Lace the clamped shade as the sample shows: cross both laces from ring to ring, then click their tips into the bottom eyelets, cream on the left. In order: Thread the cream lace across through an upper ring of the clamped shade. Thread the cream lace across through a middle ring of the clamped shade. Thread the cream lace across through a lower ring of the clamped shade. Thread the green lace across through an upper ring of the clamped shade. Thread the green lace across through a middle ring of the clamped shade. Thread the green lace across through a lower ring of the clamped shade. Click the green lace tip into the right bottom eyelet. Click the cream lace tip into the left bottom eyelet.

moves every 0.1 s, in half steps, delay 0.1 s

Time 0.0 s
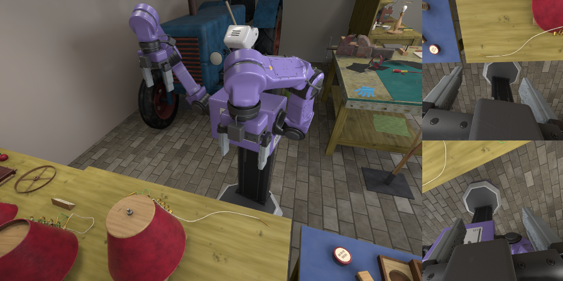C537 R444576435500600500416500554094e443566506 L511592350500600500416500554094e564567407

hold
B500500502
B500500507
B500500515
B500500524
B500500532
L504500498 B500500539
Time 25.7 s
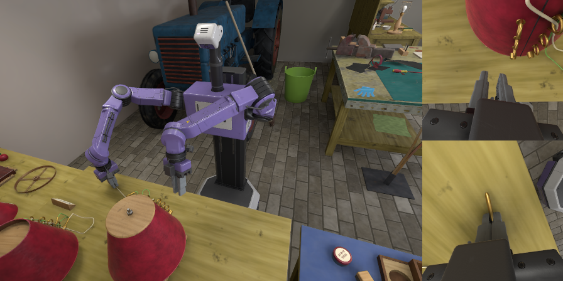C537 R360696425500600500564500577005e372609501 L457652373496595468419515557017e534583426

L510520498535448539500
R502500500 L506518498535452541500
R504490500500494500500 L502516498536458545500
R508478498500488500500 L498512498536464549500e573534468
R514462492500470500500 L494510502538470555500
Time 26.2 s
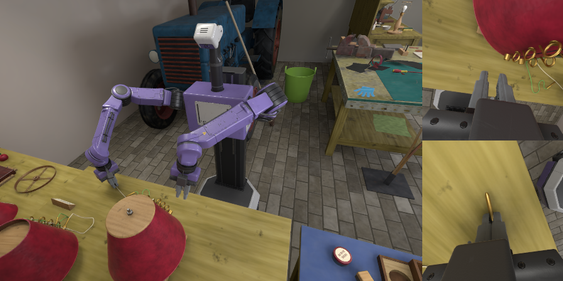C537 R360696425500600500564500577005e372609502 L459656373474596488405477521017e544587420

R524450487500454502500e500494506 L492506502538476559500
R533444481500434504500 L490504500536478561500
R539444475498422508500 L488502498536480563500
R545448470498416512500 L488500498536480563500
R551454466497414516500e508488490 L490500498536480563500
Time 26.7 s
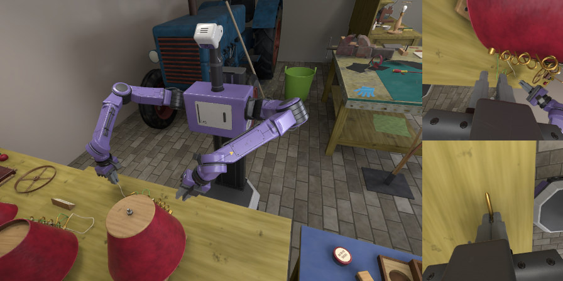C537 R366685421497600499525502597005e372607502 L456657373433574506426434489017e562598413

R557460462495414522500 L492498496536480563500
R559464458493414524500 L494498496536478561500
R561466458493414526500 L496496494534476561500
R561466456493414526500e508492488 L496496492532474559500
R563466456493416526500e506496488 L498498490530472555500
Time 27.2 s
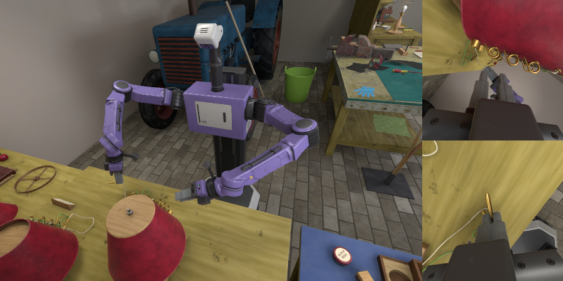C537 R379677413484598489461504592005e375604500 L455657372406535507466416459017e576619410

R563466456491416524500e504500490 L500498488528468551500
R563466456491416524500e506498490 L500498490526466547500
R565466456491414524500e506500490 L502500490523466543500
R567466456493414526500e506502486 L502500490521470537500
R567466456493416528500e506502486 L502500490517476529500
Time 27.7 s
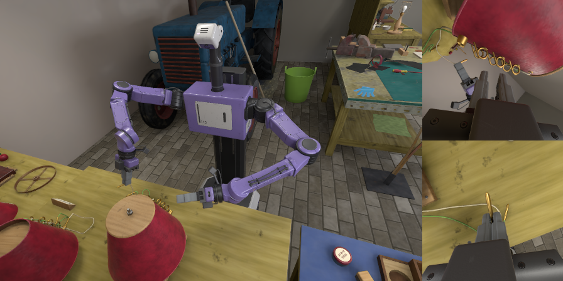C537 R391670404478593472417497555005e376603497 L455657370401503489505420440017e584645413

R565466458495420532500e509498480
R561466460499426538500 L500498498504492510500
R557468462504434546500 L500498500500498504500
R553468464508444556500
R549466464508452566500e558464440
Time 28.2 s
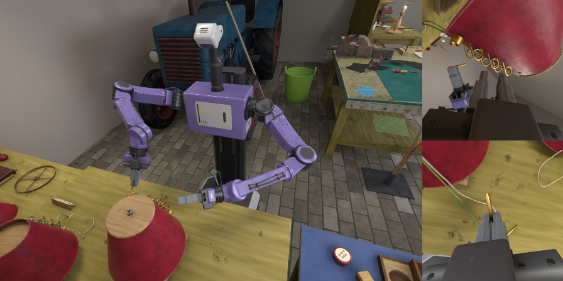C537 R406662394475586456405470495005e379601492 L455657368403491477522426436017e584658418

R549466464510456570500e568464438
R547464464510458572500e572468440
R547464464510460574500e576470443
R549462464508460574500e574474449
R551464464508460574500e574480453
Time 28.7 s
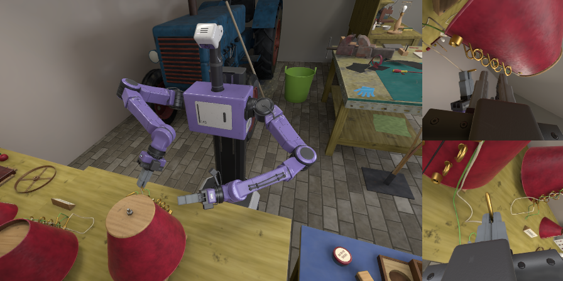C537 R417655386448569450440429464005e394594479 L455657368403491478522426436017e584658418

R551462464508460572500e569484462
R551466462510460570500e565490466
R547472460508464564500e557496468
R541484461508468556500e549504470
R531500461506474546500e539514471
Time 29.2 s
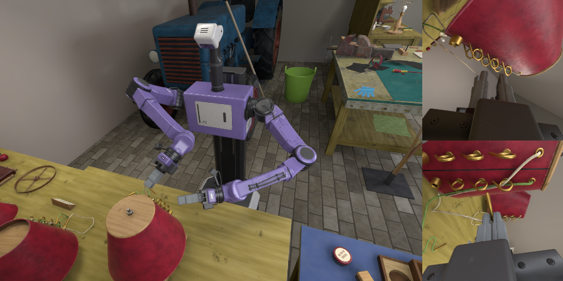C537 R427647378436542436495414449005e409591470 L455657368403490478522426436017e584658418

R523510461505480536500
R515516465503486526500
R511516472503490516500
R507512484500494508500
R502506492500496504500
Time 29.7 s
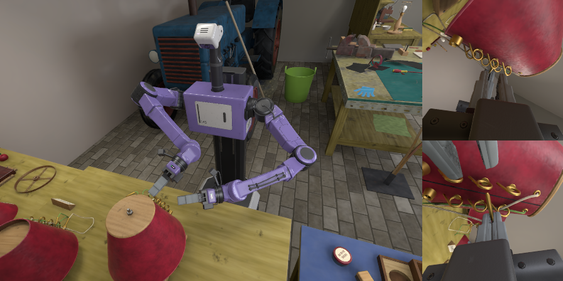C537 R432649371436530429521418447005e416594464 L455657368403491478522426436017e584658418

hold
hold
R500498502
hold
R504502498502496498500 L496500498
R506506492502494496500 L490500496
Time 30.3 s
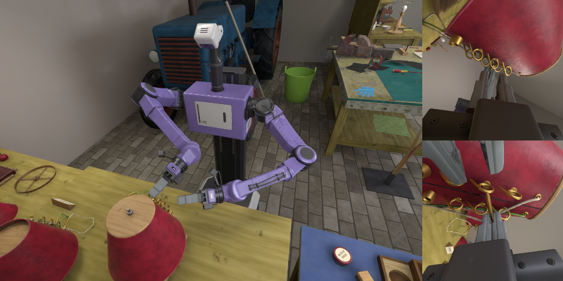C537 R432650370437529428523418447005e416595464 L455657368403491478522426436017e584658418

R510510488504492496500 L484502493
R514512488502492496500 L480502491
R518512487502494496500 L478504489
R520512489502494496500 L476502489
R518512489504492496500 L476502489
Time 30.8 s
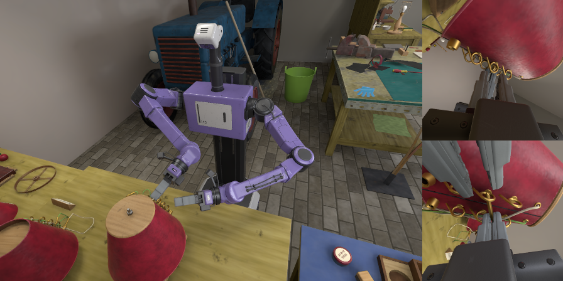C537 R434652368441532426523419447005e416596463 L452657367403490478522426436017e580659416

R514512490506486494500e482510501 L476498493
R508510490508478490500 L478498495
R504506490510472486500 L480494499
R502504492510470486500 L482496499
R502502496508474488500 L486494500
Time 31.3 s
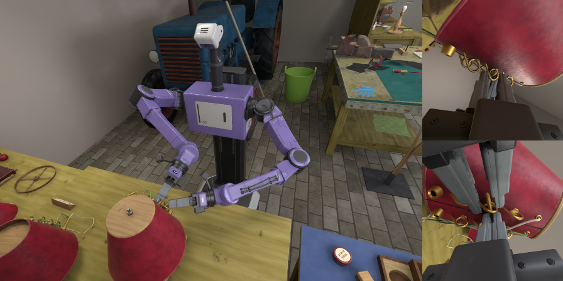C537 R437654365450537422525420446005e412597464 L447657365403490478522426436017e575659414

R502500498506484492500
hold
hold
hold
L500500500500500500483
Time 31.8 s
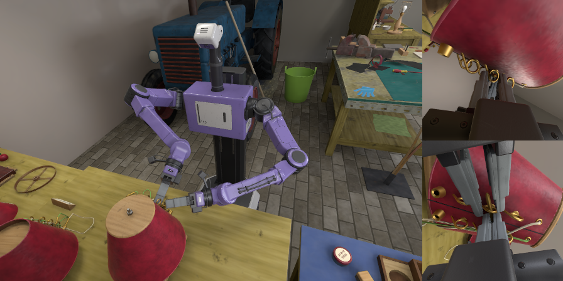C537 R437654364464544418527420446005e406597467 L445657365403491478522426436017e574659414

hold
hold
hold
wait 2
R500498500498500500510
R500498500498500500507
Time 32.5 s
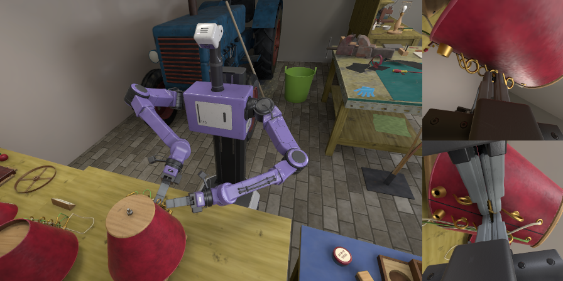C537 R437655365464544418527421445005e406597467 L445657365403490478522426436005e574659414

hold
R500502500
L504500500
R500500502 L512504498
R500498504 L526510497502500498500
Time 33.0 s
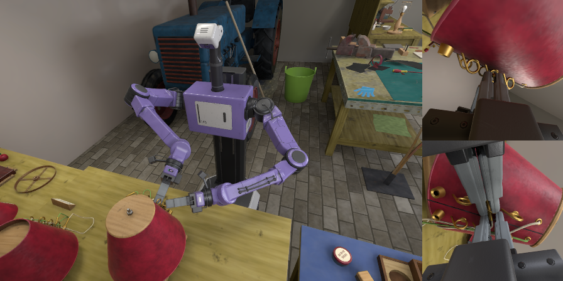C537 R437655364464544418527420446012e406597467 L445657365403491478522426436005e574659414

R502496504 L540514495504502496500
R502498504 L554520496510506492500
L572526496517512483500
L588530499529516475500
L604532501537522467500e564378506
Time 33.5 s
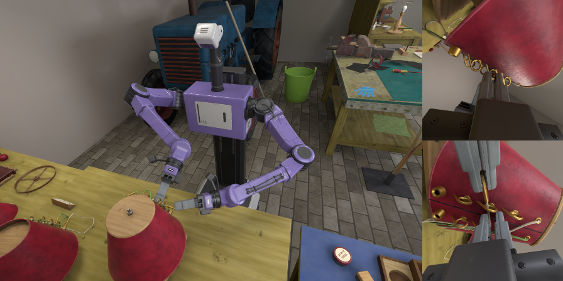C537 R437654365464544418527420446012e406596468 L454660364402496480517429432005e581653414

L616536500543524461500e554386512
L624538500547526458500
L624540498545524458500
L620538498539522465500
L616540498533518469500
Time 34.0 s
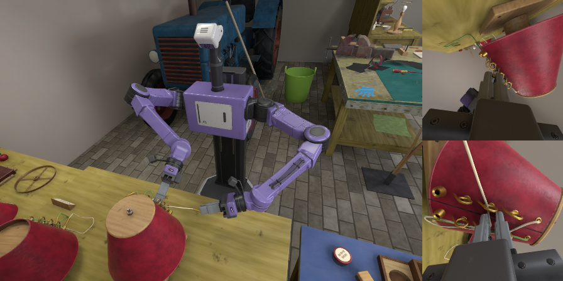C537 R437654365464544418527420446012e406596468 L478667364403524500488452413005e593631417

L612540498527514475500
L608542498521512479500
L606542498519512481500
L606542496517512483500
L606542496519512483500
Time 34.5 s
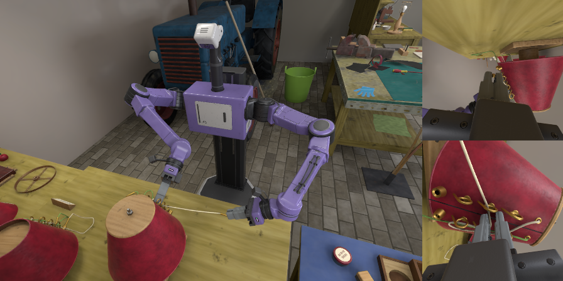C537 R438654365464544418527420446012e406596468 L503676364410540516472474408005e597628421

L608542496517512483500
L608540498517510483500e502510500
R502496506 L602540499517510483500e496514494
R504492514 L590538499518510485500e490514492
R509484526 L564534498514508488500
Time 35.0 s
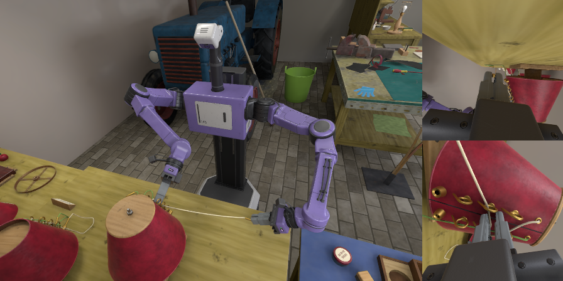C537 R438654365464544418527420446012e406596468 L526685363417547529463491408005e599629421

R509478538e489482520 L534530499510506490500
R510470550500500500505e483476529 L502526502506504494500
R506462558e479472535 L476520503
R502462558 L462516503
R500466550 L462512503
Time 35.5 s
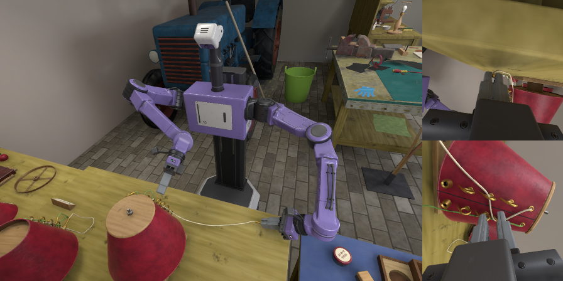C537 R439649374464544418527420446017e403592472 L533691363421550536458500409005e595631419

R499476536 L472508503
hold
L494502500500500500521
hold
L500500500
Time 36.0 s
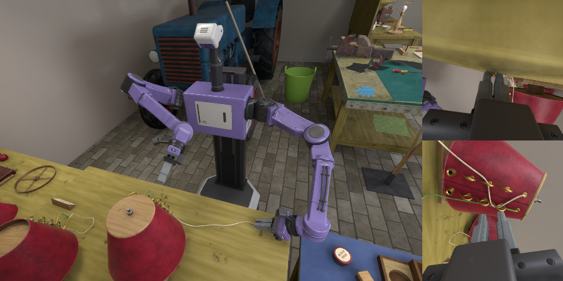C537 R440644381464544418527420446017e401588477 L527693364421550536458500409022e593632417

hold
hold
hold
R496502502502510490500 L496496502494500486500
R490504502501520480500 L492494504485502470500
R484508505501534468500 L486494506476502451500
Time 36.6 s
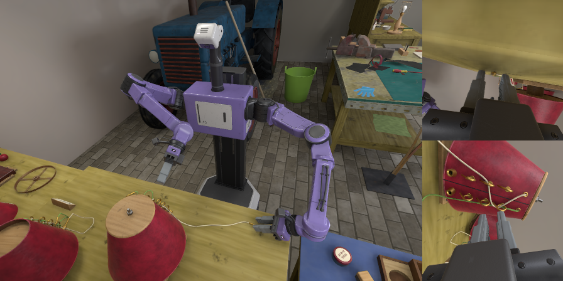C537 R439644381463544418525420446017e401588477 L527693364422551536458501409026e593631417

R480510507503542460500 L484498509470502437500
R478514507502550454500e510504490 L480504511466502427500e496438506
R478514507502552450500e508506490 L478508511461502423500e478434497
R478516507502554448500e506508490 L478512511461502421500e458430487
R480516507502554448500e504504492 L480510507461502425500e437426482
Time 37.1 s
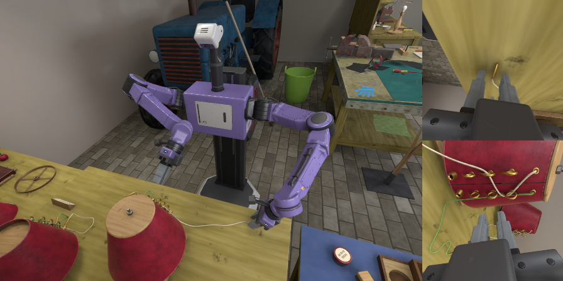C537 R435647382454559434478420444017e404588475 L523694366460589520457500410026e594619419

R480516507502554448500e502506494 L486510506468500435500e429434480
R482514507502554450500e498506496 L490510504474500451500
R482514507502554450500e496508496 L494512502485500468500
R484514507502554450500e492510498 L496512502493500482500
R486514506502554448500
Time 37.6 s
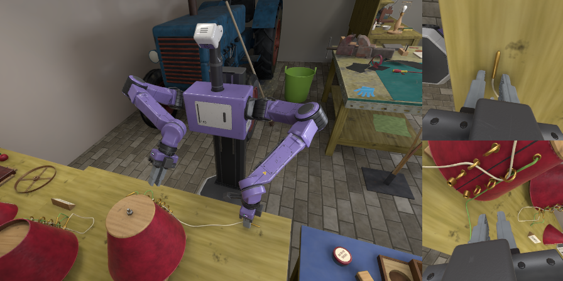C537 R431650383457576452434437459017e404589474 L520696367497600501457500410026e581606415

R486514506502554448500 L500504500500500498474
R486512504502554448500 L500504500
R486514504504552448500
R486512504502552448500e474518505
R488512504502552450500e470520507
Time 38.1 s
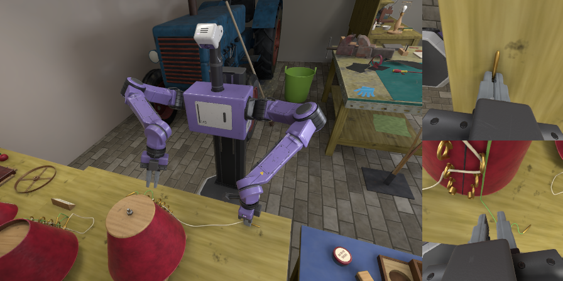C537 R428653384474591468405470493017e401592474 L520696367500600500457500410005e579606415

R490510502502554450500e470522507
R490510502502554450500
R490510500502552448500
R492512500502548446500 L500502502
R496514498500542442500 L498492502500506500500
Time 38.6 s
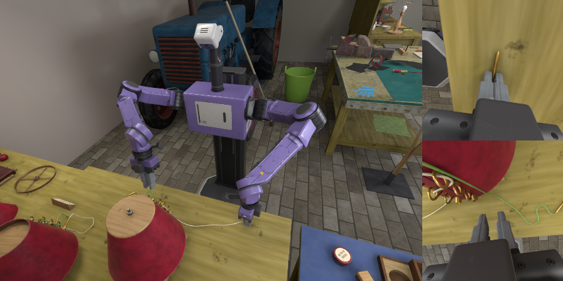C537 R426656385499597475405507532017e395596476 L520696367500600500457500410005e579606415

R502514498496536438500 L494480504500514500500
R506516498492530434500e437558534 L484460505500532500500
R510516500490524430500 L472446505498548498500
R510518498488522428500 L458440505494568496500
R508516498488520428500 L446442506490580492500e480484499
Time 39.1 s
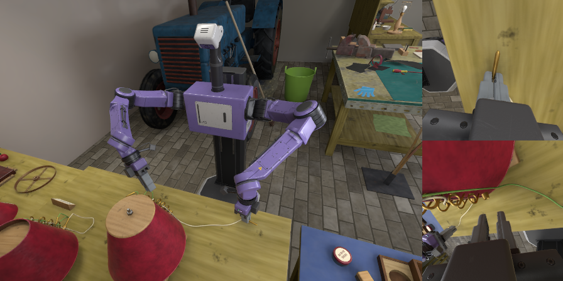C537 R426659385536588468431548554017e383605483 L518691368500600499443500418005e579604416

R508516496488520430500 L436452506484586491500e474488495
R508514498488520430500 L430460506478586489500e470488493
R508512496488520428500 L426466506474586489500e468488495
R504512496488522428500 L424466507470586487500e470490495
R500512496488524430500 L422468507470586487500
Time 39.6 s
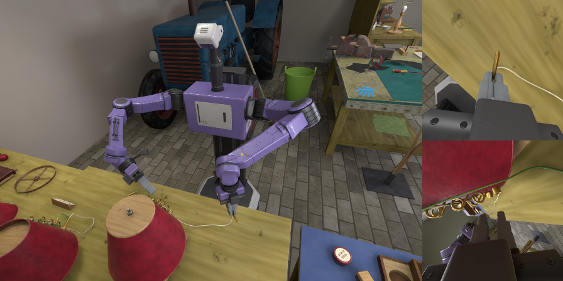C537 R428662384571551452479581555017e373622491 L503680369503598483404498473005e573601415

R500510496488526434500 L420468507470586489500
R498510496488528440500 L420468507472586489500
R496510496488532444500 L420468507470586487500e480500495
R496512496488534448500 L422468507469584483500e474502493
R494512496490534450500 L424470509469580477500e466502493
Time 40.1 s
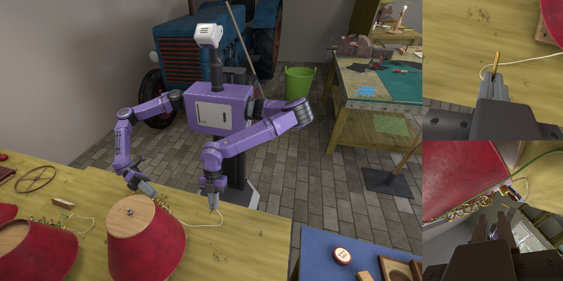C537 R428665383574512433529583547017e370642499 L485673370494592461407509537005e567599414

R494512496493530458500 L432470506471570467500
R494510496493524468500 L438472506469560457500
R498504498495514480500 L446472504464552447500
L450472504462546441500e402474513
R500498500 L452472502460544437500e399478519
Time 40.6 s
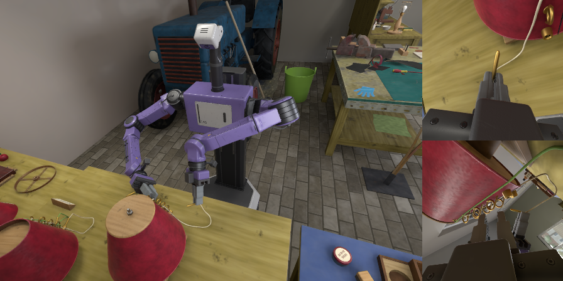C537 R426667382560491421557574535017e373658506 L471667372497582443443545569005e554596414

L452472502460542435500e401484523
L450472502460542435500e405488527
L450468502460542437500e413492529
L448468504460542437500e421496529
L448470504460540439500e427502528
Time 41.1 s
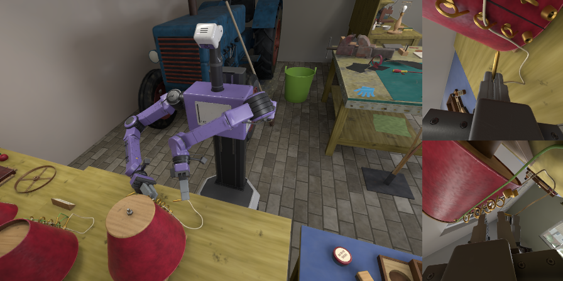C537 R426667382560490421558574535017e373659506 L462661372509563423491578562005e533593419

L448478500464538443500
L450488496468534449500
L452500488475528459500
L457512483479522469500
L465516483485514478500
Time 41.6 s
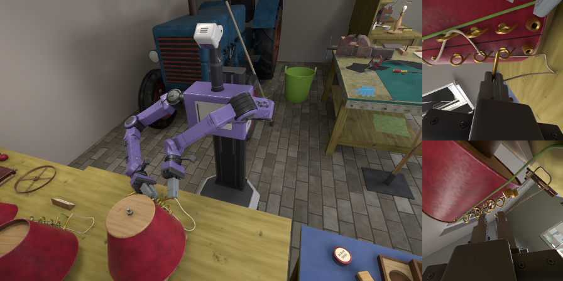C537 R426667382560490421558574535017e373659506 L449657371506535407542584534005e519595424

L473516485490510486500e478528499
L484510493496506492500
hold
hold
hold
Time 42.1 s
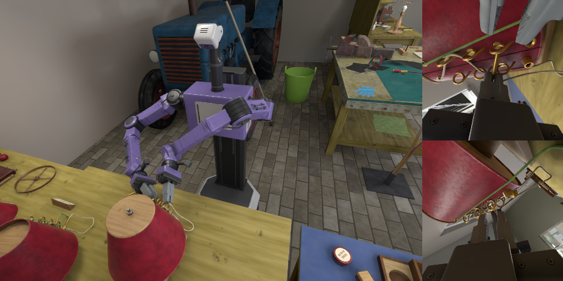C537 R426667382560490421558574535017e373659506 L445660369503529404552581526005e514600424

R502500496 L496502498502504502500
R504502490 L492506496502506502500
R507502484 L486510496504508502500
R509502480 L484512499504508502500
R511502478 L480512501
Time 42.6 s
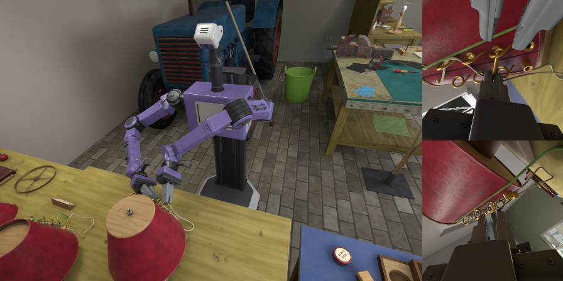C537 R427667381560490421558574535017e373659505 L444661368500530405552582526005e515600423

R511502476 L478512503504506502500
R511502476 L478512503506510502500
R513500478 L480512501508516502500
R513498482 L486510496514522504500
R516494485 L490508494516528503500e551494472
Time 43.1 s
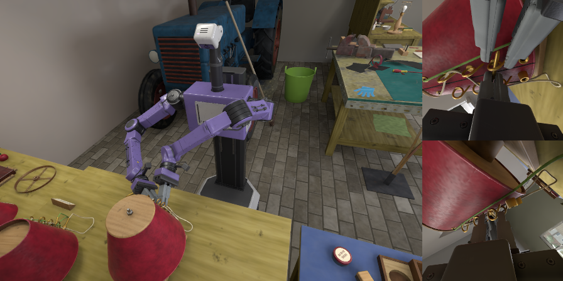C537 R429667376560490421558574535017e375660500 L439663369494534406552581526005e515601423

R514492490 L496502496518528505500
R512494492 L498502498514526504500
L498500498
L498502498504508500500
hold
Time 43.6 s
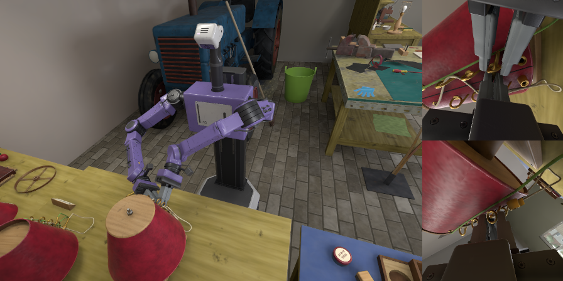C537 R432666373560490421558574535017e376660497 L438664368475543413555580524005e524600418

hold
hold
R500500500500500500483
hold
hold
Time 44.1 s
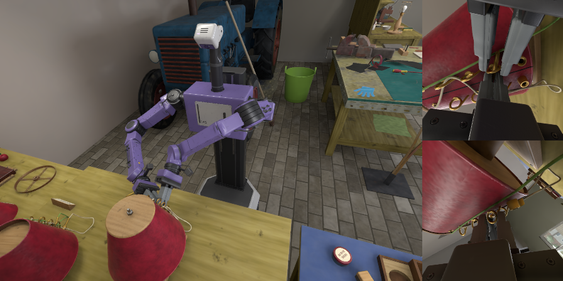C537 R432666373560490421558574535005e376660497 L438664368475544414555580525005e525600418

hold
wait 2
L500500502500500500510
R500498500 L500500502500500500507
hold
hold
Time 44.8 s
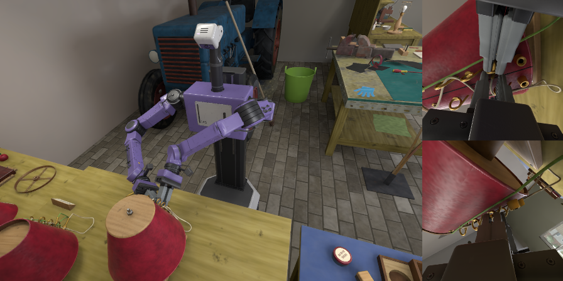C537 R432666373560490421558574535005e376660497 L438664368475544414555580525012e525600418

R496502502 L500498502
R490506506
R478510513502500500500 L502498504
R469514521504500500500 L502498504
R455518530510498500500 L502496504
